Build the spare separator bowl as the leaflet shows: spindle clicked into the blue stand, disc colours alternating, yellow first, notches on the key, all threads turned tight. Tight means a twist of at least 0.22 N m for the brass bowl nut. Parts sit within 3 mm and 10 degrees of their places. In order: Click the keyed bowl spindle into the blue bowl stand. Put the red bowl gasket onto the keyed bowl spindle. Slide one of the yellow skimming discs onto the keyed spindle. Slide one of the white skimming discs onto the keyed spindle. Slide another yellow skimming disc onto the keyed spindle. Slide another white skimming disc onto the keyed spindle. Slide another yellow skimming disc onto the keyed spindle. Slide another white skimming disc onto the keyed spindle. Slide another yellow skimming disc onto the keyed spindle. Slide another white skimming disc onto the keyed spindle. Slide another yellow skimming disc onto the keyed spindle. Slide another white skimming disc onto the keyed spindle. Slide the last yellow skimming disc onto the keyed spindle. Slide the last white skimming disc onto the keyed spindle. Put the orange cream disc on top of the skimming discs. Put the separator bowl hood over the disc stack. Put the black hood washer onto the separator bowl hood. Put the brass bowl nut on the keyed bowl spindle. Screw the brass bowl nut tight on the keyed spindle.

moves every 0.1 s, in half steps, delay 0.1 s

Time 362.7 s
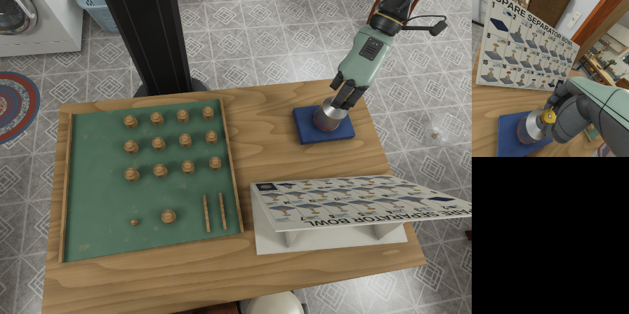C569 R578635345500600499443500418027t519533648i531578650m508579649r487551567e509584400

R502498500502532500500
R502496500502524502500
hold
hold
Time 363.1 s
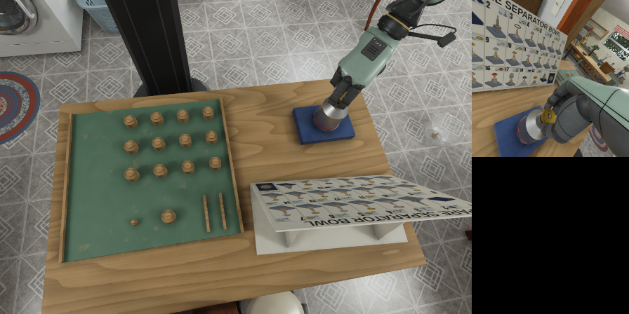C569 R578635345500600500428500431027t519533648i531579650m508579649r487551567e516571397

hold
R502498500500498500500t503509498i499494498m500497499
R502498500500496500500t501502500i500499500m500499500
R502498500500486500500t500499500i500501500m500501500
R502500500502476500500
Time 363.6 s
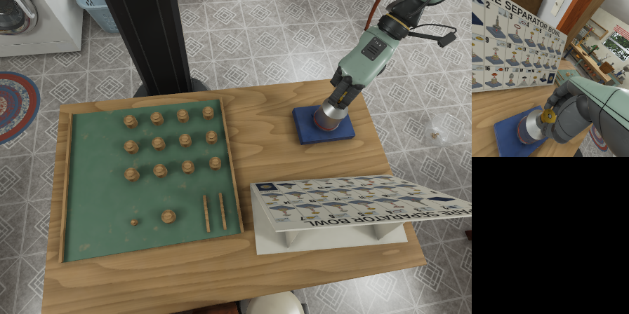C569 R578635345500600500428500430027t519533648i531579650m508579649r487551567e516571397

R500500500502464500500t500499500i500501500m500501500
R500500500500458500500t500499500i500501500
R498502502500456502500t500496500i500504500m500503500
R498502502500454502500t500493500i500507500m500506500r500498504
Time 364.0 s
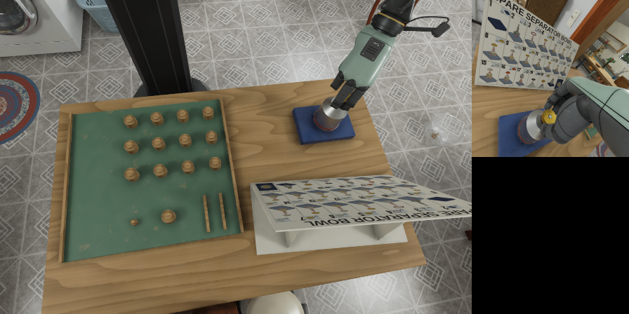C569 R578635344501600500447500415031t519531648i531581650m507582650r487551567e509584400

R498502502500446500500i500505500m501505500r500497507
R500500500500434500500t501498500r500497508
R498500500500428500500r500499507
R498500500500426498500r500500505
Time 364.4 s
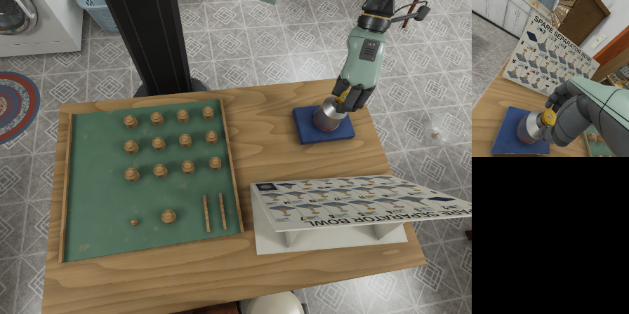C569 R578635345499600500487500401043t519525648i531587650m508587650r487548574e499597403

R498502500500424498500r500500504
R498502500500424498500r500500502
R498500498500426500500
R500500498500426500500
